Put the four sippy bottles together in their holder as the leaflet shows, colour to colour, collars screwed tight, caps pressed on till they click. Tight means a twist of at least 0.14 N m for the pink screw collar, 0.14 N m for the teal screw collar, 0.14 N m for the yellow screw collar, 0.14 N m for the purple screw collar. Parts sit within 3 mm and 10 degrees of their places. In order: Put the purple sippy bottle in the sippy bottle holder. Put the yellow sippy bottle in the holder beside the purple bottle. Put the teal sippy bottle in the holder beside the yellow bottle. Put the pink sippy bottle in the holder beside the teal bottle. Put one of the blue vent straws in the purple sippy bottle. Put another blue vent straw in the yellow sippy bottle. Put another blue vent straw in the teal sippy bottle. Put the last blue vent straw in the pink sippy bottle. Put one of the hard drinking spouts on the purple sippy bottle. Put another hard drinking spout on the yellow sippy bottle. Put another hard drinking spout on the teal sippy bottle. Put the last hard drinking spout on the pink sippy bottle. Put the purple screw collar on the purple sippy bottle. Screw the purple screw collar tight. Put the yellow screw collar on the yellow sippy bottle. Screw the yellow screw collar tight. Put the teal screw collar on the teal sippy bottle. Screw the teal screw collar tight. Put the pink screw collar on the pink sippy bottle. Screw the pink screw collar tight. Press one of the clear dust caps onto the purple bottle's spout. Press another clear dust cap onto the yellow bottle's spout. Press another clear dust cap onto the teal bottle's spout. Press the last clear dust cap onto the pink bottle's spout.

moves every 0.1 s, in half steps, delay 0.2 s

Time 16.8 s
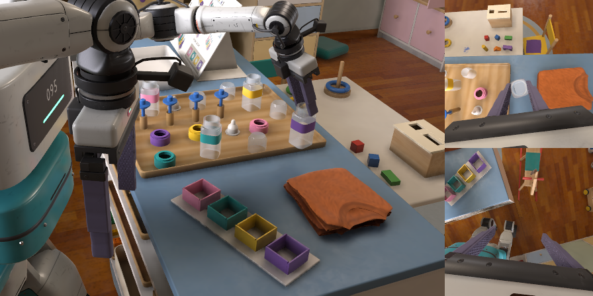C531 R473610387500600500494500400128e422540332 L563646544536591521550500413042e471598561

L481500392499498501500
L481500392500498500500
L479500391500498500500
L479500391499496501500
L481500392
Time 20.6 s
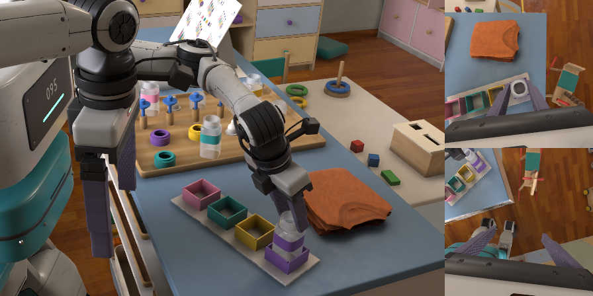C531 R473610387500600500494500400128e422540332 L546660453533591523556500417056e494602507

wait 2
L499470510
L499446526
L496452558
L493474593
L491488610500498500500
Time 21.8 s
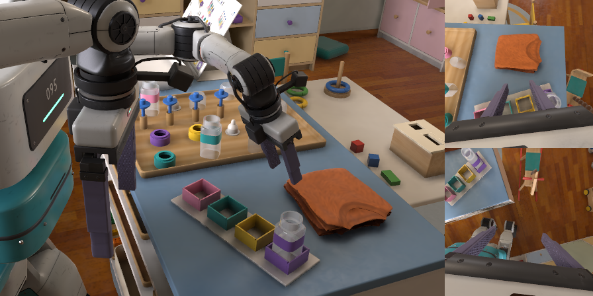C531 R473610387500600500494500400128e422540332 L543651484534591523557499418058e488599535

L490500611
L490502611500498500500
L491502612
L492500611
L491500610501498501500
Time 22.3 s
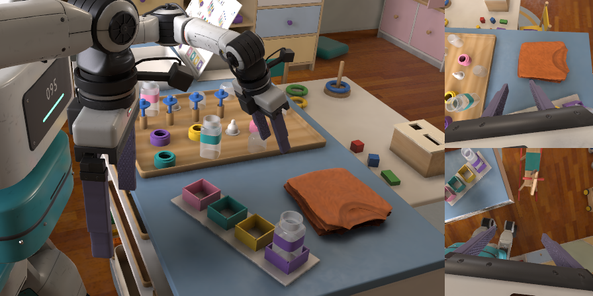C531 R473610387500600500494500400128e422540332 L541651514534591523558500418058e474599558

L490500611
L491500612500498500500
L491500612
L491502612500498500500
L490500611
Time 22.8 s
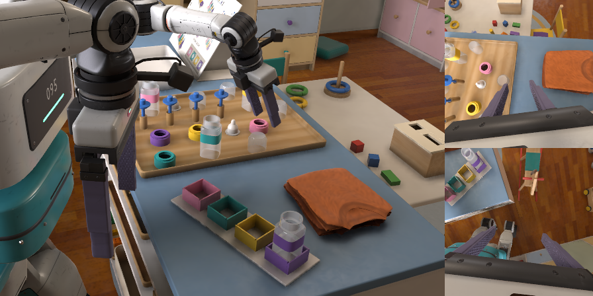C531 R473610387500600500494500400128e422540332 L538651545533591524559500419058e456598573

L490500611
L491500610500498500500
L492500611
L491500612
L491500612503498500500
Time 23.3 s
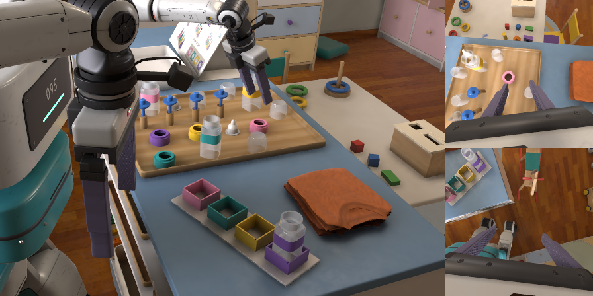C531 R473610387500600500494500400128e422540332 L535651575533591524560499420058e441597579

L490500611
L491500610
L491500610e501494501
L493500598501498499500e508494499
L495500578
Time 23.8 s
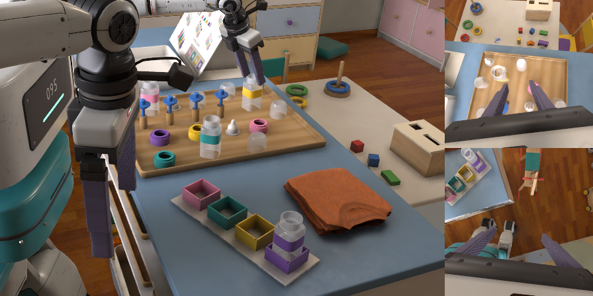C531 R473610387500600500494500400128e422540332 L533651609532592524560500420058e437596581

L497500543
hold
hold
L500500500
L503504503
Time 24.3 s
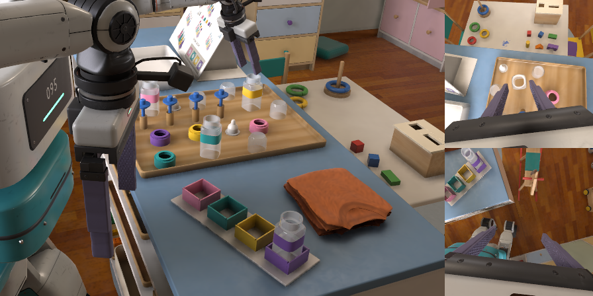C531 R473610387500600500494500400128e422540332 L531651622532591525561500421058e439596580

L516518512
L530532521
L524542516
L509540505
L499524501
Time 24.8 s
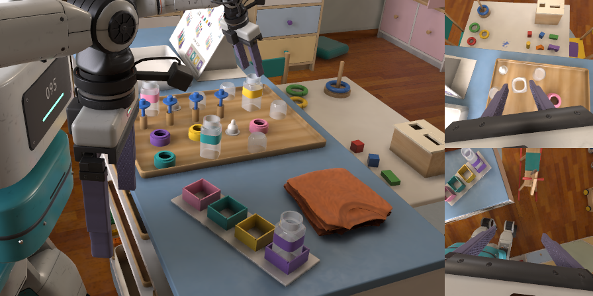C531 R473610387500600500494500400128e422540332 L535655625532591525561500421058e444597578

hold
hold
L500498500500500500460
L500500500500500500460
L500500500500500500460
hold
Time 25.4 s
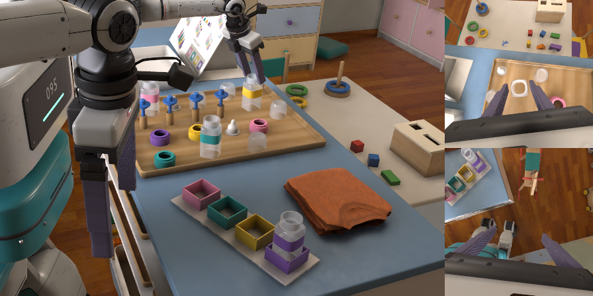C531 R473610387500600500494500400128e422540332 L536660626532591525561500421058e445599578

L500500500500500500460
L500500500500500500490
L500500500500500500490
L500500500500500500490
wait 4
L501470499
L501438493500502500500
L498424469500508500500
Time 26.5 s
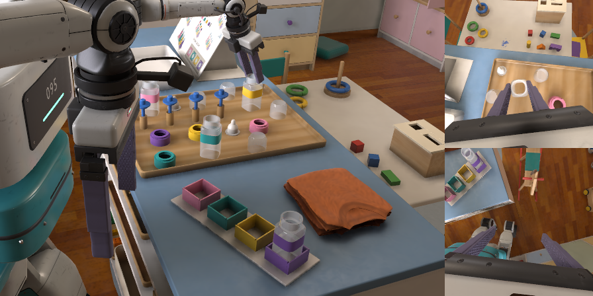C531 R473610387500600500494500400128e422540332 L536661626532591525561500421043e445599578

L496430441500516500500
L499450416499522501500
L500474398499526501500
L499492390499530501500
L498498388497530500500
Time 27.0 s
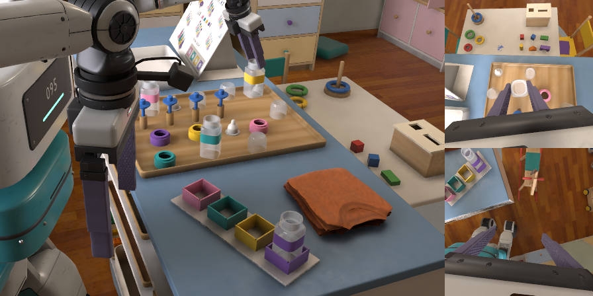C531 R473610387500600500494500400128e422540332 L535644614535591522552500415043e441595580

L499500390497530500500
L499502390497530500500
L498504388499530501500
L496502390499530501500
L498500388497530500500
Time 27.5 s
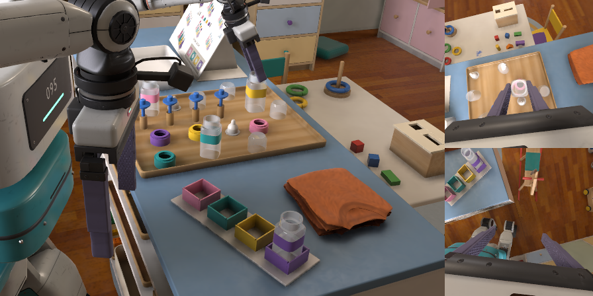C531 R473610387500600500494500400128e422540332 L535642584540591512527500404043e435595581

L498500388497530500500
Re501500501 L496500390500530500500e518496495
L496502390500530500500
L496500390500530500500
L495502391499530501500
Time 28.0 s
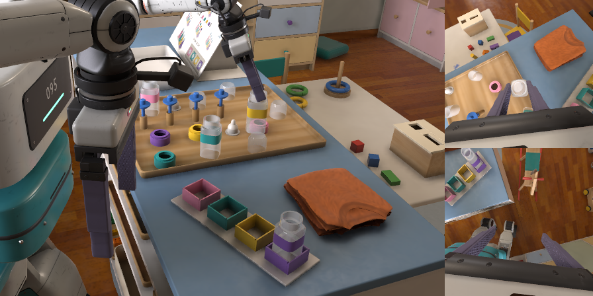C531 R473610387500600500494500400128e422540332 L534643554541591500500501400043e438595581

L496500390497530500500
L496500390497530500500
L495500391500528500500
L495502391500528500500e552498474
L496504393500528500500
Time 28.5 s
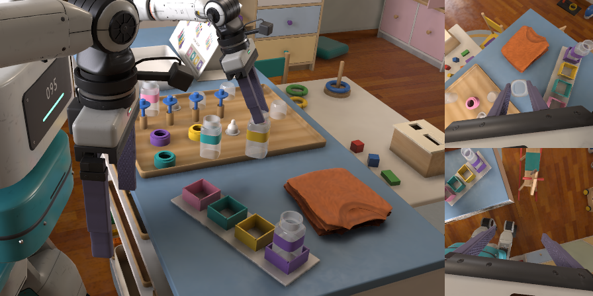C531 R473610387500600500494500400128e422540332 L533643521539591487469500405043e451596575

L496506393499528499500
L494512393499526501500
L494514393499524501500
L495516394499522499500e555504453
L495516397499522499500
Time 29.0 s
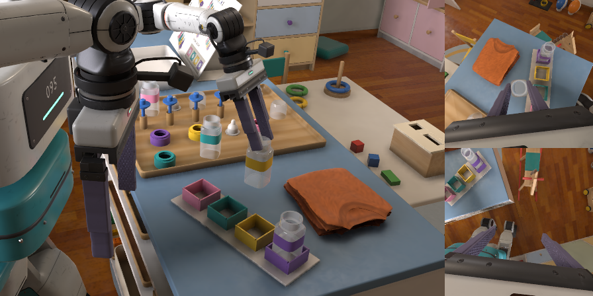C531 R473610387500600500494500400128e422539332 L532644495535591479448500414043e464597568

L496512408499520499500
L496512427500516500500
L499508459
L499502486
L500500500
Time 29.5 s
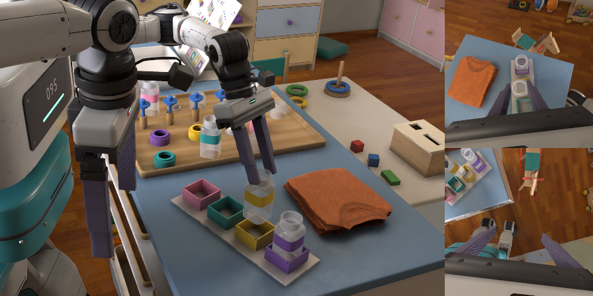C531 R473610387500600500494500400128e422540332 L531649469530591473433500426043e477599554

hold
hold
hold
L499516501
L499534501
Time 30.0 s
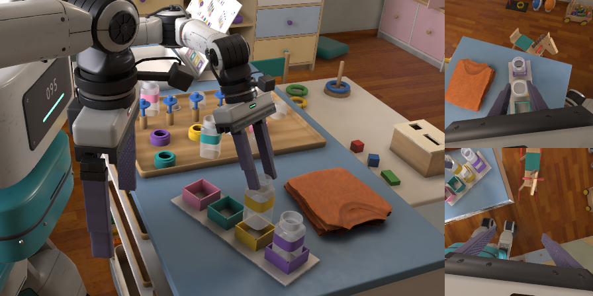C531 R473610387500600500494500400128e422540332 L531649467530591472432500426043e478599553

L500540500
L499538499
L499532499
L500526500
L500514500
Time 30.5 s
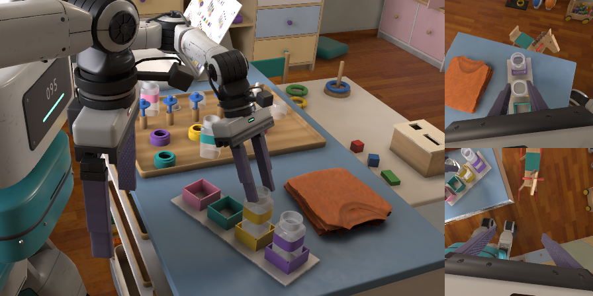C531 R473610387500600500494500400128e422540332 L530658467530591473432500426043e477603553

L500504500
hold
hold
L500502500500500500515
hold
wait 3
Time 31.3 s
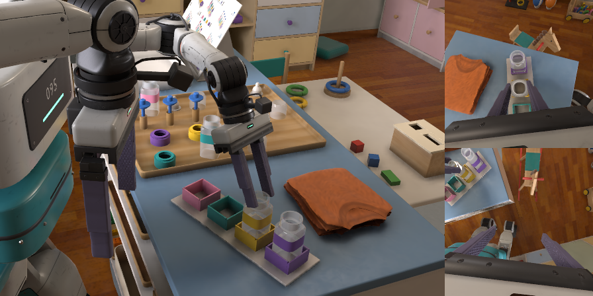C531 R473610387500600500494500400128e422540332 L530660467530591472433500426043e477604553

hold
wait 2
L498472506
L494446519500500500503
L482450554501500501500
L471472584503500503500
